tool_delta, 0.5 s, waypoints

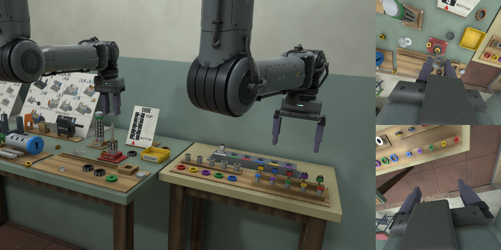R 300 251 754, 0 100 0, 90 0 -43, 94. L -259 260 1047, 5 99 9, 96 -2 -29, 33. Base. Camera 1244, 1 27 96, 100 -5 0

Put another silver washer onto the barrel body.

R500500500 L496499545501499500468 B500500500
